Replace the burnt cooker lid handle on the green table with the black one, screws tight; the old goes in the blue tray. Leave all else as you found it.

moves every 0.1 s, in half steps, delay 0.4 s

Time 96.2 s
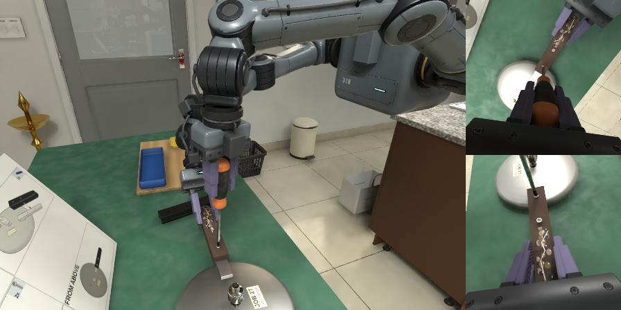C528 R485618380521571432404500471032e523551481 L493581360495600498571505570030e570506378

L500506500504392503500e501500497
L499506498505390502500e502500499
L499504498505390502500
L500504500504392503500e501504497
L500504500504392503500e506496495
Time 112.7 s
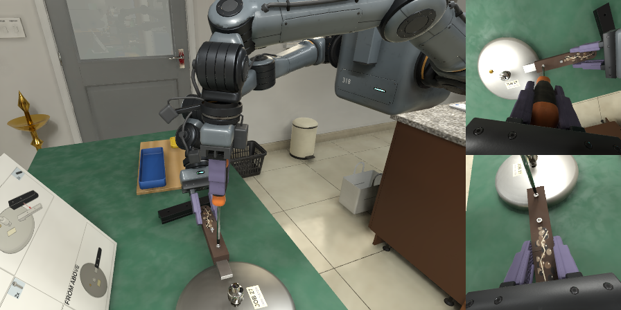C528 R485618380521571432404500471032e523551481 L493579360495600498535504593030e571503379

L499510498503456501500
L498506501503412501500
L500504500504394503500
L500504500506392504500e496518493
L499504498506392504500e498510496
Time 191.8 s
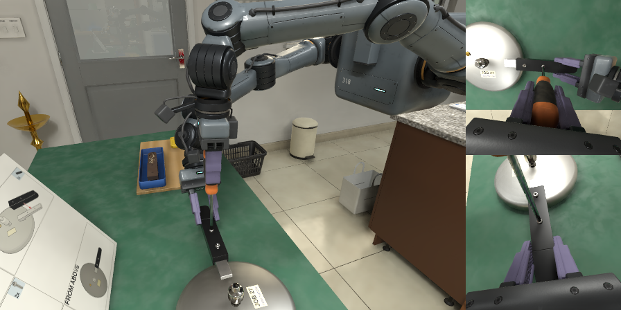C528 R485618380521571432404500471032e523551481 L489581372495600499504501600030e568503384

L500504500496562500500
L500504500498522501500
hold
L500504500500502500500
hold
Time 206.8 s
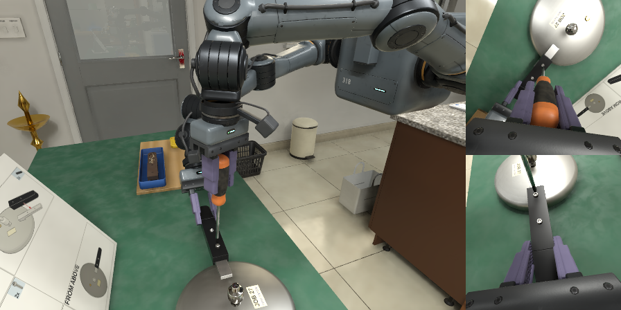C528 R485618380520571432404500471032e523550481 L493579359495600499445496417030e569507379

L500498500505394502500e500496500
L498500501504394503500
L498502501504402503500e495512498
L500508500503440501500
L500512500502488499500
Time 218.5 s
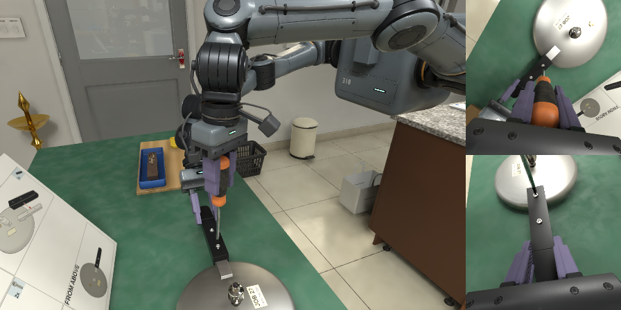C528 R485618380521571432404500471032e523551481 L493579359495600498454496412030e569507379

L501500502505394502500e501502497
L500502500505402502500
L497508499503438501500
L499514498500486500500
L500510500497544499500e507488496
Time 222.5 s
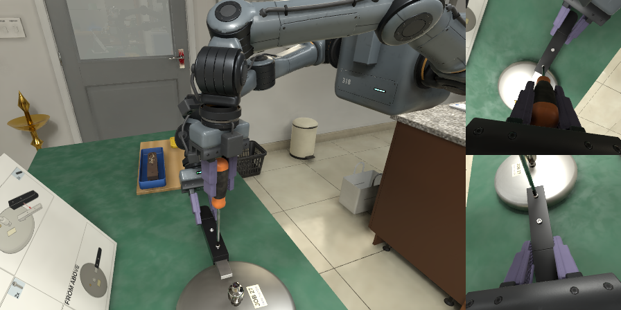C528 R485618380521571432404500471032e523551481 L493581360495600498579505561030e570504379

L499500498504394500500e498500505
L499498498504394503500e500498500
L501500497504394503500e500496500
L501500497505394502500
L500498500505394502500e500502500
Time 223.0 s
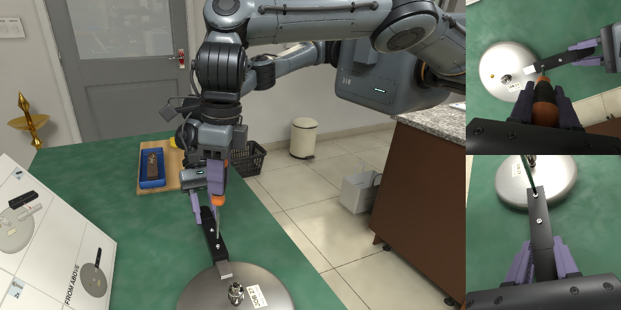C528 R485618380521571432404500471032e523551481 L493580360495600499502502600030e569507380

L501500497505392502500e502496499
L499498498504394503500e502496499
L502500499505394502500e501502497
L502500499505392502500e502500499
L502500499505394502500e502498499
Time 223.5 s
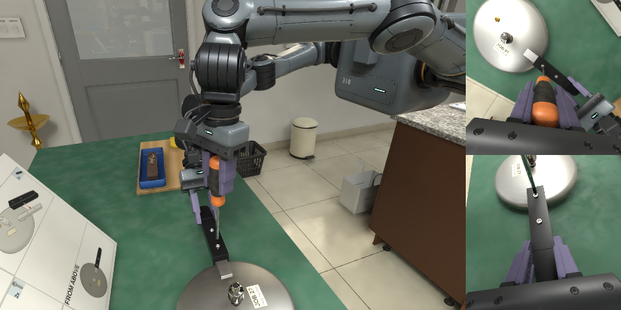C528 R485618380521571432404500471032e523551481 L493579359495600498416497554030e569507379

L500498500505394502500e502496499
L502498499505394502500e499498498
L502500499505394502500e501500497
L502500499505394502500e502498499
L501498502505394502500e500500500
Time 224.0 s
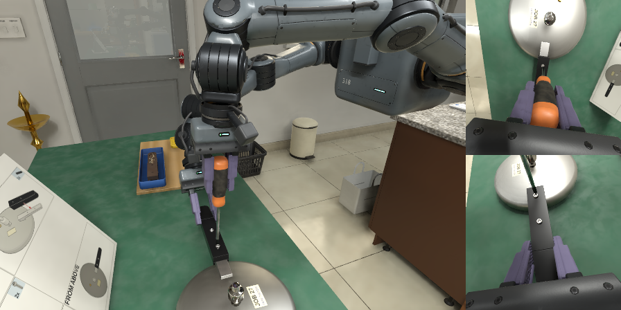C528 R485618380521571432404500471032e523551481 L493580359495600498411495455030e569507379

L501498502505394502500e499502498
L500500500505394502500e500498500
L500500500505392502500e500498500
L498500501505394502500e500500500
L500500500504402503500
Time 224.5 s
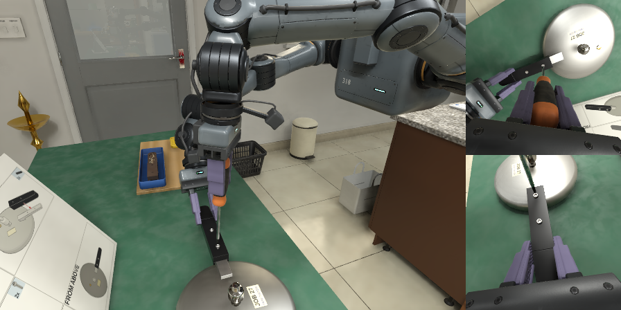C528 R485618380521571432404500471032e523551481 L493579359495600498493498400030e570507378

L500508500503438501500
L499514498500486500500
L499510498497544499500
L499506498495588498500
L499504498495606498500
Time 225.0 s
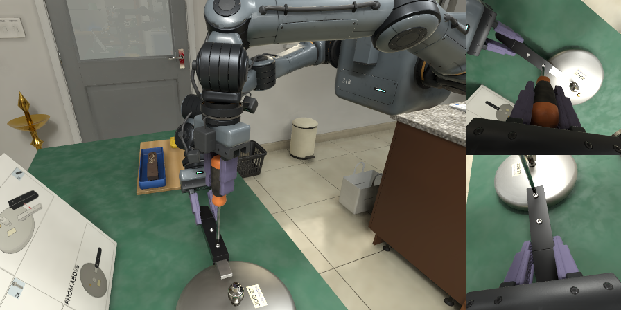C528 R485618380521571432404500471032e523550481 L493580360495600498577503437030e569509378

L499504498495610498500
L499504498495610498500
L499504498493610499500e504490500
L499504498493610499500e502498499
L499504498493610499500e499502498
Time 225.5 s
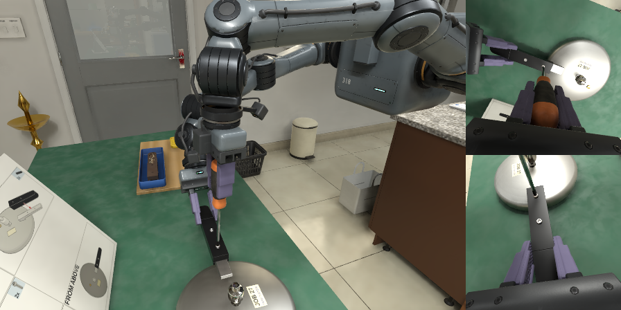C528 R485618380521571433404500471032e523550481 L493581359496600499526500404030e570506378

L499504498493608499500e499504498
L499504498495608498500e500502500
L497504499495610498500e500502500
L497504499493610499500e499502498
L497504499493610499500
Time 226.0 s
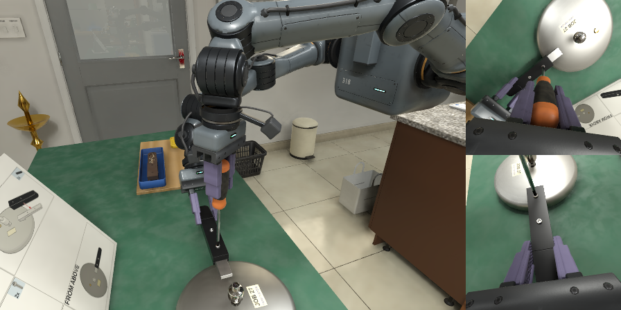C528 R485618380521571433404500471032e523551481 L493581359496600498430496429030e570505379

L497504499495610498500e501498502
L498504501496610500500e500506496
L498502501496610500500e502504495
L500502500496608500500e504500494
L498502501496610500500e502500495
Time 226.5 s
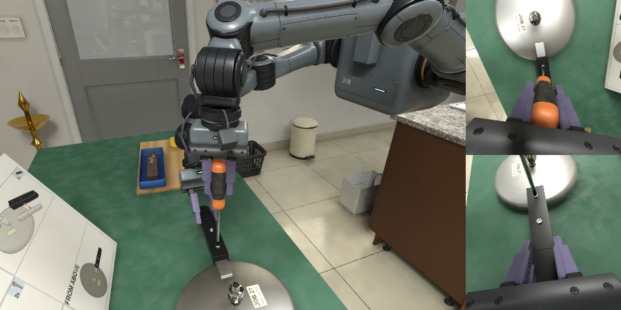C528 R485618380521571433404500471032e523550481 L493581359496600498403496525030e570504380

L498502501496610500500e504500494
L498502501495608498500e502500499
L500502500496608500500e502500495
L500502500496608500500e504498494
L500502500496608500500e504498494
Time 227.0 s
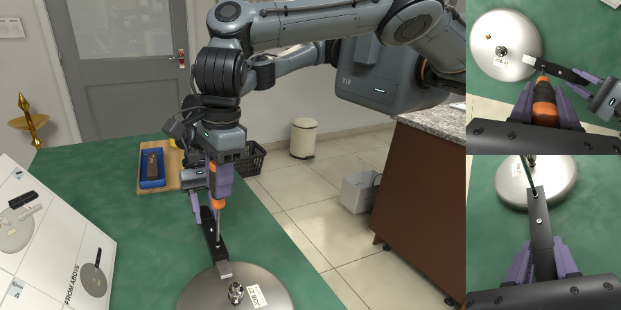C528 R485618380521571433404500471032e523550481 L493581360496600498474501596030e570505380

L500502500495600498500e502498499
L500502500497562499500
hold
hold
L500502500500500500500
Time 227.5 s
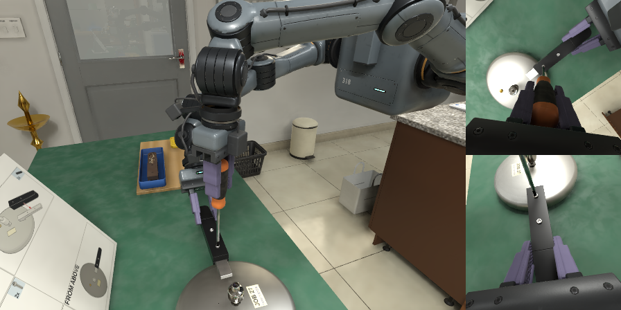C528 R485618380521571433404500471032e523551481 L493581360495600498569504572030e570504379

hold
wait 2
L500494500501492502500
L500488500501480502500
L497488499503444501500
L497494499505410502500
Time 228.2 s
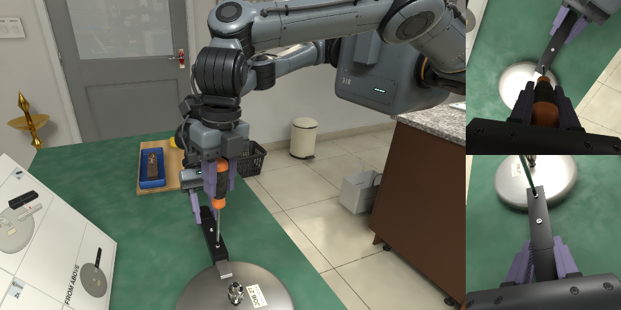C528 R485618380521571433404500471032e523551481 L493581360496600498582505558030e571504379

L499498498505396502500
L501500497505394502500e495514498
L500500500505394502500e498502501
L499500498504394500500e500498504
L499498498503394501500e500496504
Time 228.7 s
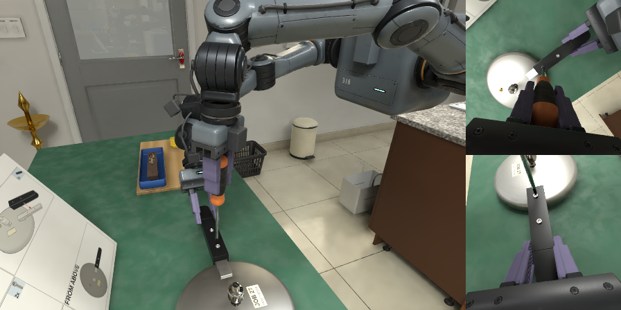C528 R485618380521571432404500471032e523551481 L493580360495600498533503595030e569507379

L499498498504394503500e502496499
L501500497505394502500
L501500497505394502500e499504498
L502500499505394502500e503494496
L501498497504394503500e504494498
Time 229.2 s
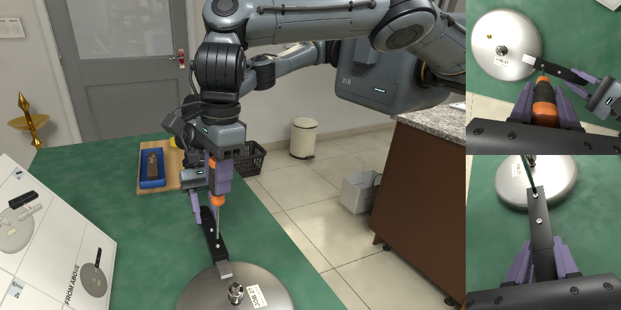C528 R485618380521571432404500471032e523551481 L492580360495600498436499577030e569507380

L502500499505394502500e502498499
L502500499505392502500e502500499
L502498499505392502500e501500497
L500500500505394502500e501500497
L500500500505394502500e500498500
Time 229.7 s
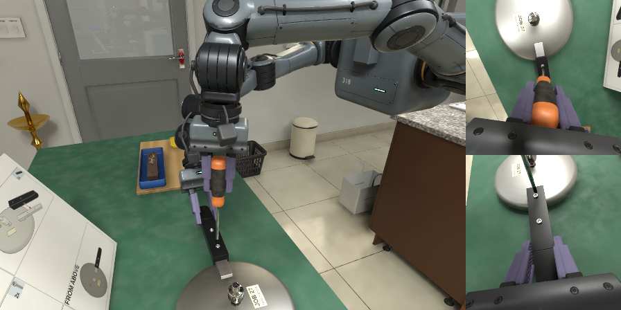C528 R485618380521571432404500471032e523551481 L493580359495600498401495485030e569507379

L503500501505394502500e501500497
L503498501505394502500e500496500
L500500500505394502500e500500500
L500500500505394502500e498500501
L500500500505392502500e500502500
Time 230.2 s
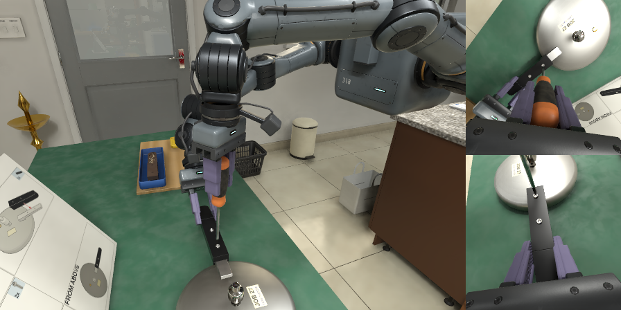C528 R485618380521571432404500471032e523551481 L493580359495600498463497407030e569507379

L500498500504394503500e499502498
L500500500504402503500
L500508500503440501500
L500516500502488499500
L500512500499542498500e506490499
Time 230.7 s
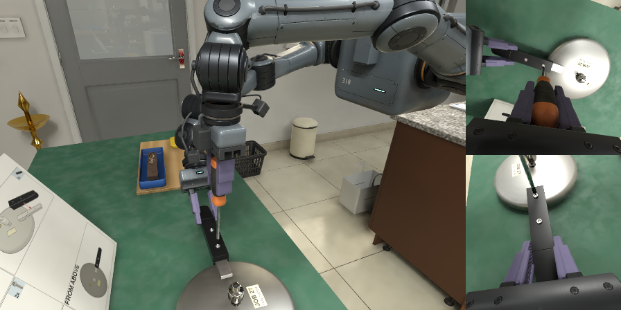C528 R485618380521571432404500471032e523551481 L493580360495600498561501421030e569507378

L499506498496586500500
L499504498495606498500
L499504498495610498500
L499504498495610498500e504490500
L499504498495610498500e502500499
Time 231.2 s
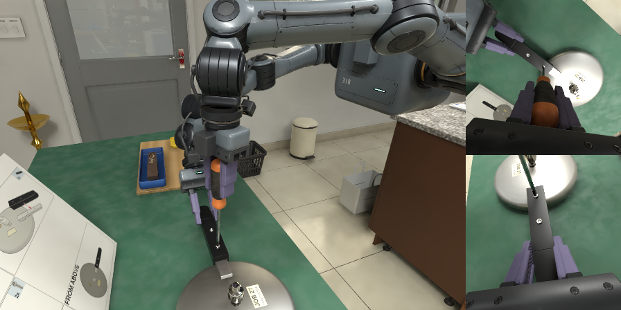C528 R485618380521571433404500471032e523551481 L493581360495600498555501417030e570507378

L499504498493608499500e499502498
L497504499493608499500e502500499
L497504499495610498500e499500503
L497504499495610498500e502502499
L497504499494610501500e500502496
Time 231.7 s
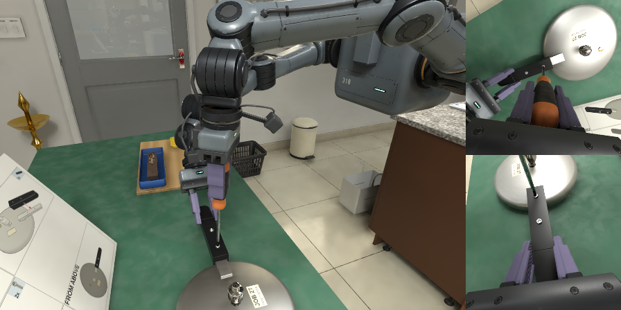C528 R485618380521571433404500471032e523551481 L493581359496600499455497411030e570505379

L497504499496608500500e502502495
L497504499496608500500e501500497
L498504501496610500500e501502497
L498504501496612500500e500504496
L498504501496612500500e500502496
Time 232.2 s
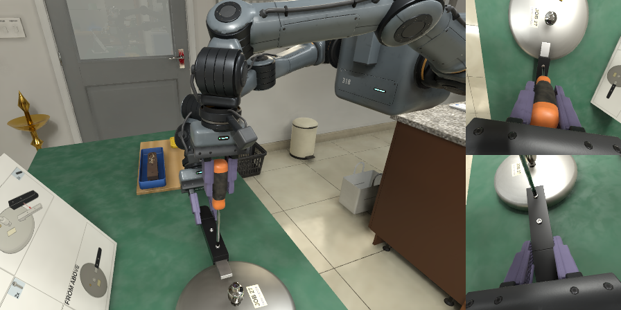C528 R485618380520571433404500471032e523550481 L493581359496600499400496493030e570505379

L498504501496610500500e504500494
L498504501496610500500e503498496
L498504501496612500500e501498497
L499504503495612498500e503502496
L499504503495612498500e501502497
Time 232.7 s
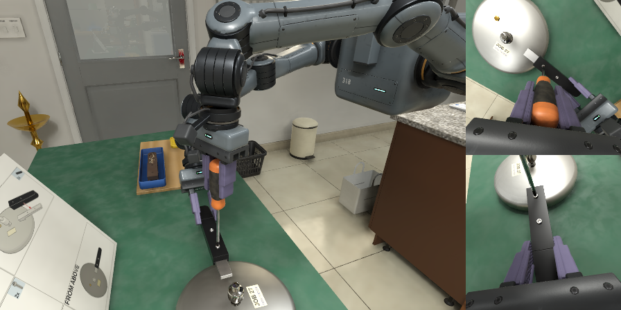C528 R485618380520571433404500471032e523550481 L493581359496600498444499583030e570505380

L500504500496612500500e501502493
L500504500496614500500
L500504500495606498500e503498496
L499504503497568499500
hold
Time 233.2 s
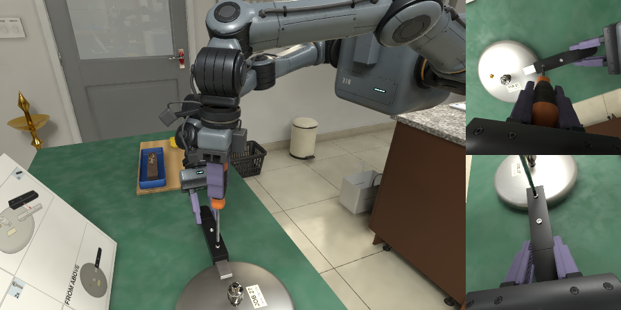C528 R485618380520571433404500471032e523550481 L493581360496600498543504590030e570505379

hold
hold
L500496500502498499500
L500488500502486499500
L497486499503454501500
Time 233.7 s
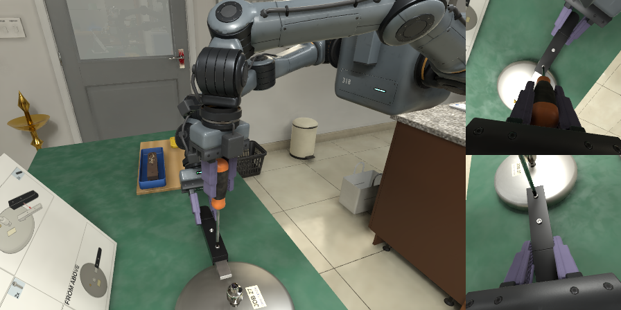C528 R485618380520571433404500472032e523551481 L493581360495600498580505560030e570504379

L497490499504422503500
L502500499505408502500
L501500497505406502500e494512501
L499500498503408501500e496500506
L498500501503408501500
L500500500504406503500e501500497
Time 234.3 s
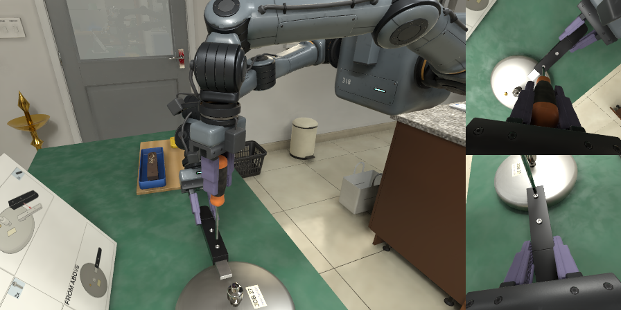C528 R485618380520571433404500471032e523551481 L492580360495600498547504588030e569507379

L501500497505406502500e504494498
L501496497505408502500e501496502
L499500498504414503500
L499510498501446502500
L499516498500488500500
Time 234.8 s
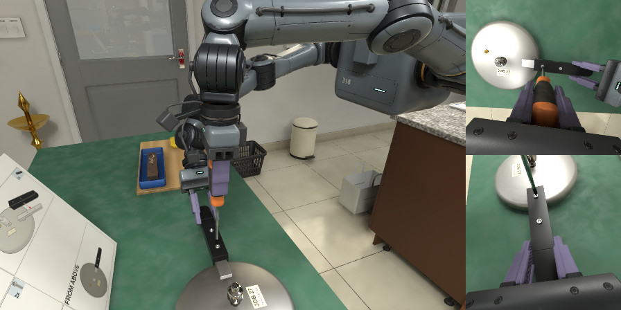C528 R485618380520571432404500471032e523551481 L492580359495600498460500591030e569507380

L500510500499538498500e503492501
L501510502496580497500e506484499
L501510502495596498500
L501510502495598498500
L501510502495600498500e502496499
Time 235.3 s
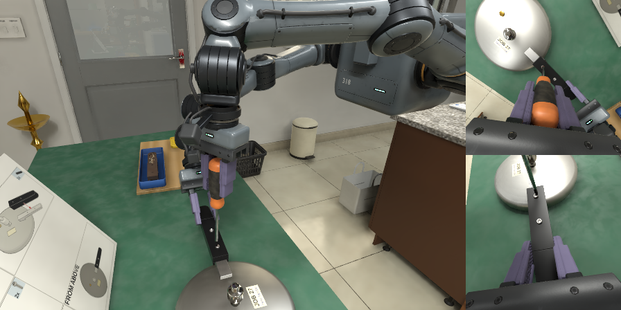C528 R485618380520571432404500471032e523551481 L492581359495600498424497565030e569508379

L504510503496600497500e497506499
L504510503496600496500e500504500
L504510503494598496500e499502498
L504510503496598497500e499504498
L504510500496592497500e499504498
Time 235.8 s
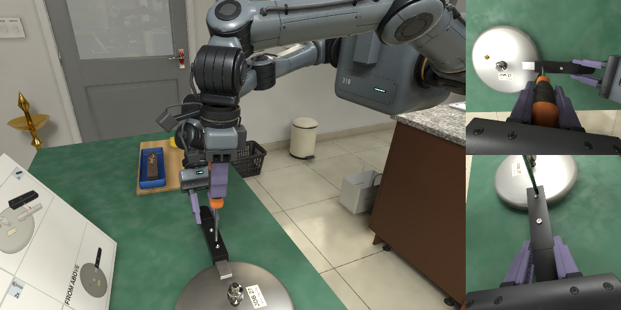C528 R485618380520571433404500471032e523550481 L492581359495600498504502600030e570505379

L503510501496558497500
L503510501
hold
hold
L502500499501496497500
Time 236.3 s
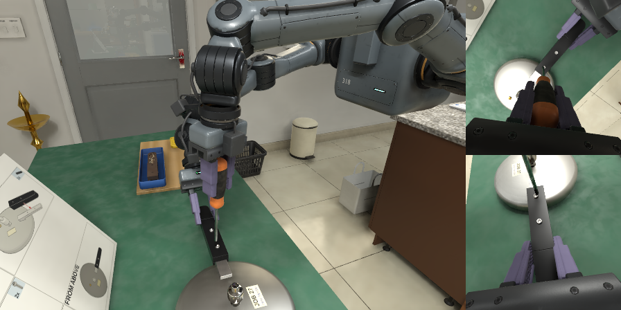C528 R485618380520571433404500471032e523551481 L492581359494600498579505562030e571504379

L502490499501484497500
L500484500502452499500
L498484501503422501500
L500490500504404503500e492512502
L501494497504396503500e497504499
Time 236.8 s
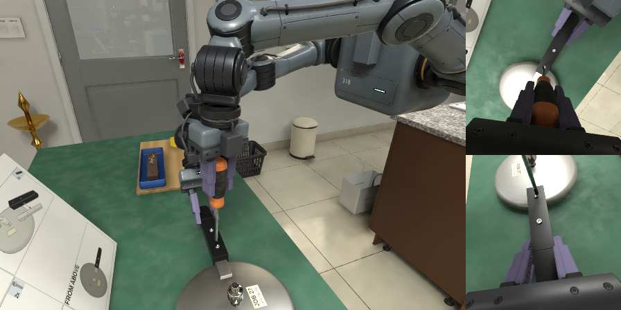C528 R485618380520571433404500471032e523551481 L492580359496600498579504562030e570505381

L501494497505394502500e501494502
L500494500505392502500e502492504
L502494499504392503500e502494499
L502494499504392503500e500494500
L504494498505392502500e502496499
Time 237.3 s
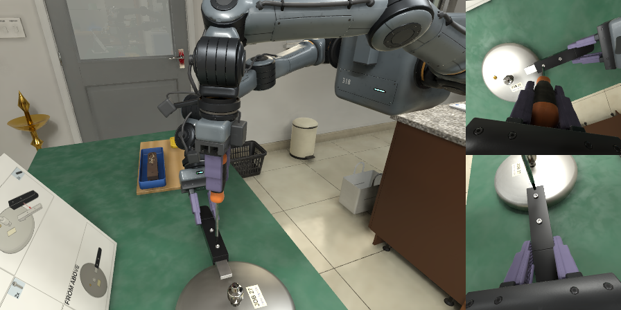C528 R485618380520571433404500471032e523551481 L492577359496600498508502600030e568506381

L502494499505394502500e502496499
L502496499504392503500e500498500
L502498499503392501500e501498502
L504500498505392502500e503498496
L502498499505392502500e502498499
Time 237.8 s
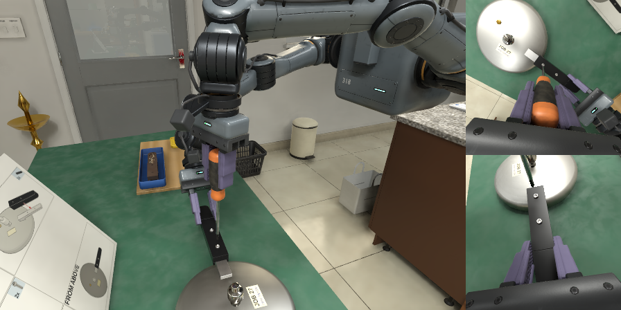C528 R485618380520571433404500471032e523550481 L493576359496600498418497557030e569505381

L502500499505394502500e500500500
L500500500505392502500e503502496
L502500499505392502500e501498497
L502500499504392500500e503496501
L501500502504392503500e501498497
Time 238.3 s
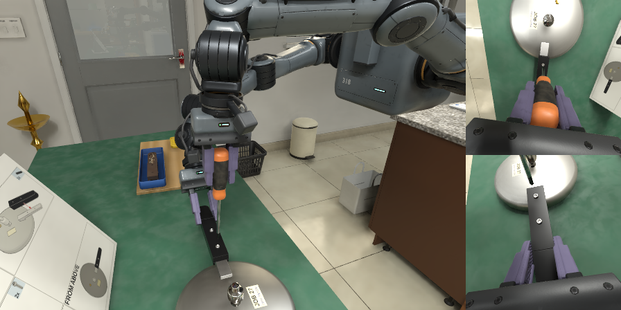C528 R485618380520571432404500471032e523551481 L493575359496600498410495457030e569505381

L499500503504394503500e501502497
L500500500505394502500e500502500
L500498500505392502500e500500500
L500498500505392502500e500500500
L500500500504400503500
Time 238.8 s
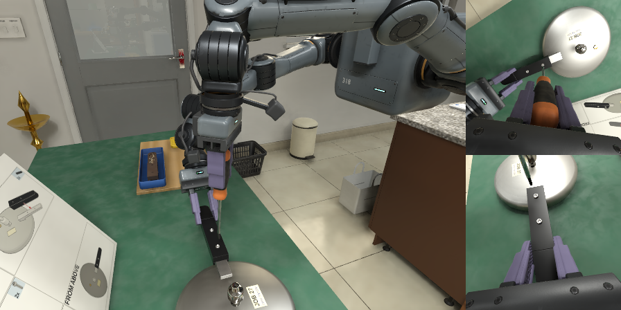C528 R485618380520571433404500471032e523550481 L493576359496600498491498400030e570505380

L500500500503438501500
hold
L500498500500498500500
hold
hold
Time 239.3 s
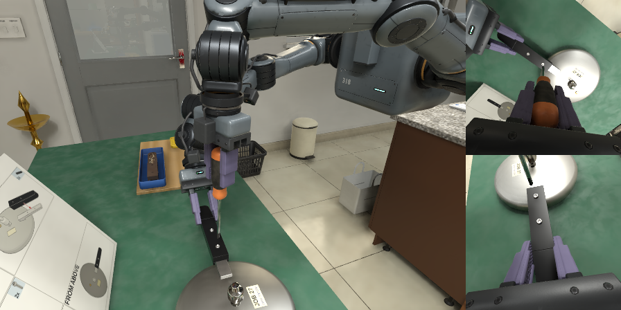C528 R485618380520571433404500471032e523551481 L494576359496600498577502436030e569506380

L500500500
L500502500
L499508503
L499516503498500501500
L498518501
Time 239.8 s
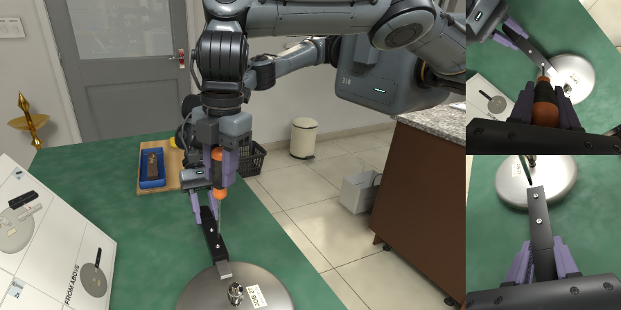C528 R485618380521571432404500471032e523551481 L494576359496600498579502439030e569506380

L500518500
L498520501
L497518499500506500500
L499510498497546499500e507490496
L501508497497588499500e512478496
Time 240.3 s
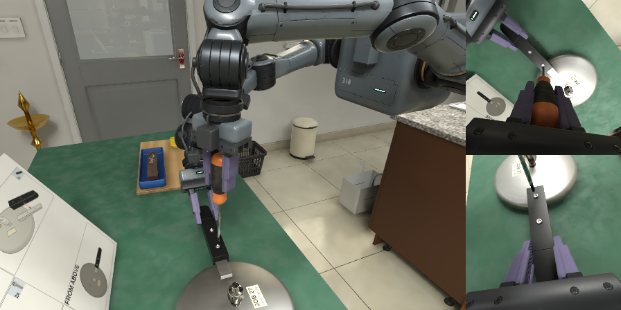C528 R485618380521571433404500471032e523551481 L493580360495600498579502439030e569508378

L501506497495604498500
L500506500495610498500
L500506500495612498500e502496499
L500506500495612498500e498506496
L500506500495614498500e498506496
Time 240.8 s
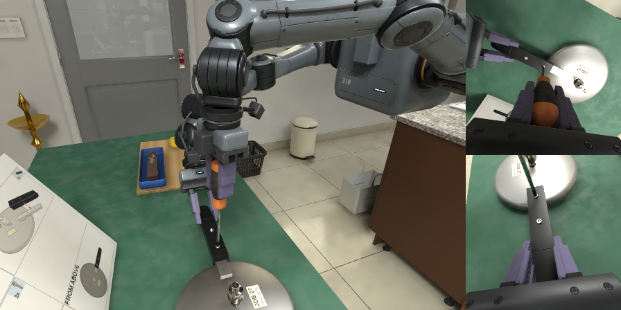C528 R485618380520571433404500471032e523551481 L493582360495600498537500407030e571505378

L500506500495614498500e497504499
L500506500495612498500e496500502
L498506501495614498500e498502501
L498506501494616496500e499502503
L498506501494616496500e499502503
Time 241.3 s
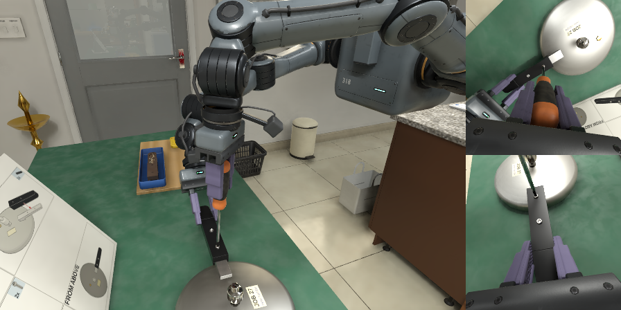C528 R485618380520571432404500471032e523551481 L493582359495600498439496421030e571505378

L498506501495614498500e499502498
L498506501495612498500e499504498
L499504503494618496500e498502501
L500504504496618496500e497502504
L501504502496616496500e497502504
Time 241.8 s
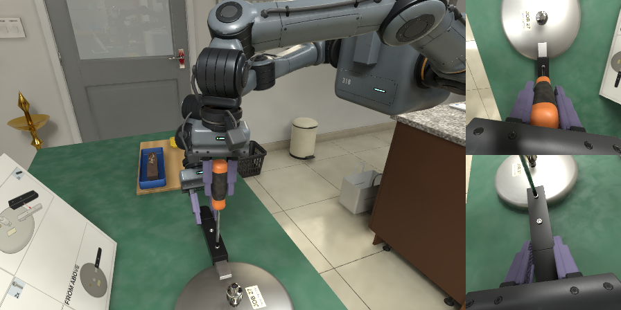C528 R485618380520571432404500472032e523551481 L493582359495600498401495511032e571505378

L501504502494616496500e498502501
L499504503495616498500
L499504503496614497500e502498499
L499504503496614496500e497504504
L500504504495616498500e499500498
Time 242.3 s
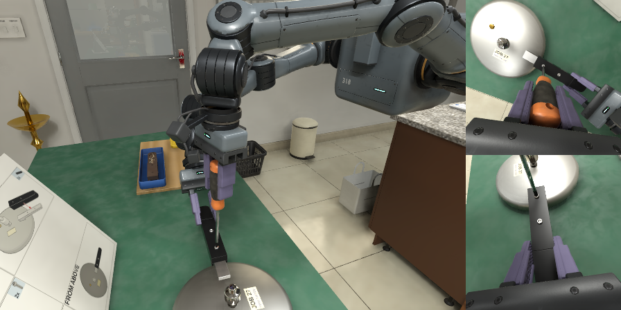C528 R485618380520571432404500472032e523551481 L493582359495600497461501592031e570505379

L500504504495616498500e502500495
L498504505496608497500e500500500
L498502505499568498500
L500504504502524499500
hold
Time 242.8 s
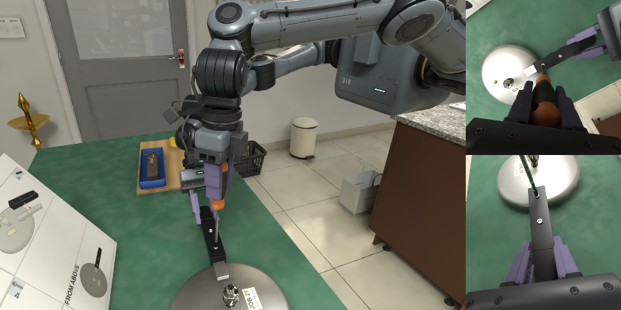C528 R485618380520571432404500472032e523551481 L493582359495600497560506580034e570504379

hold
L502490504503498501500
R501500502500496500525 L502478504503492501500
L499460503
R499498498 L497450499
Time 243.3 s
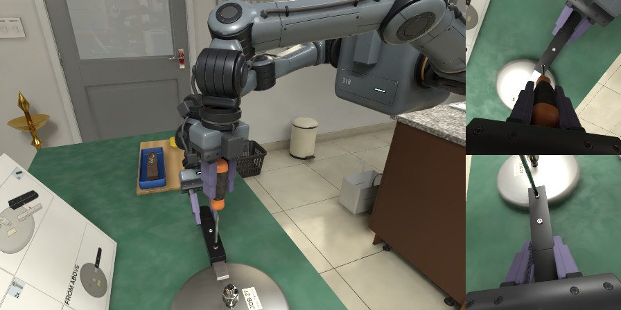C528 R485618380520571432404500472032e523551481 L492582359495600497580506560030e571504379

R499492503 L500456500
R498484510 L501458502502498499500
R494468523498500501500 L498476510506494499500
R493450535496500500500 L496494515513488503500
R490438552492498497500 L495504530521478505500
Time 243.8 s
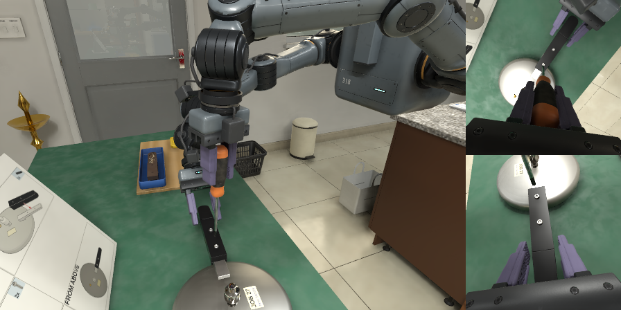C528 R485617380521571433404500470057e523550481 L493572360495600498578506563030e571500382

R494432564488496495500 L495506543530470507500
R495432574483496493500 L493510553539464507500
R495432583480496492500 L489510559545460504500
R495432588480496492500 L491512563549458500500
R495434583480494492500e492514596 L490514561551460499500
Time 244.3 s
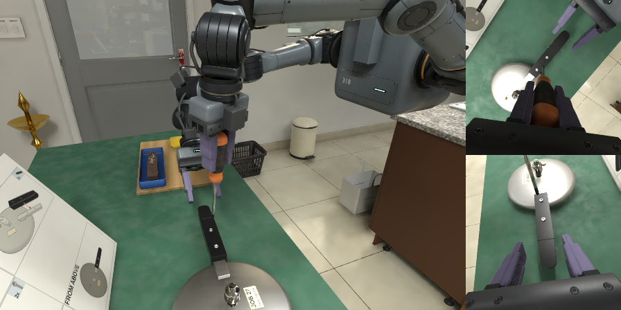C528 R483603392522566429405500470057e511548503 L492570367491599513566497575030e573501378

R497444571483494493500 L489518559552462496500
R498456555486496494500 L491522558552464492500
R499472534491498496500 L490526561553466489500
R498484519496498496500 L490532561554468487500
L492536555555470484500
